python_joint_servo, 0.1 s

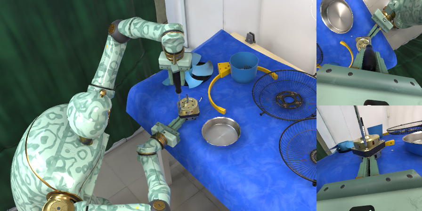R joints 107 -9 -100 102 0 -64 -67, 523 288 22, 53 85 0, 85 -53 0, 6. L joints 12 137 49 94 -91 131 -106, 528 290 231, -1 0 -100, -100 9 1, 29. Torso joints 7. Camera 741 -851 1253, -18 69 -70, 98 14 -12
right.servo_j([1.871, -0.159, -1.739, 1.777, -0.007, -1.123, -1.172])
right.gripper.move(0.006)
left.servo_j([0.213, 2.386, 0.852, 1.635, -1.589, 2.286, -1.842])
left.gripper.move(0.029)
torso.move(0.007)

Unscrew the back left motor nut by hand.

right.servo_j([1.871, -0.159, -1.739, 1.777, -0.008, -1.123, -1.172])
right.gripper.move(0.000)
left.servo_j([0.210, 2.382, 0.853, 1.645, -1.587, 2.277, -1.839])
left.gripper.move(0.000)
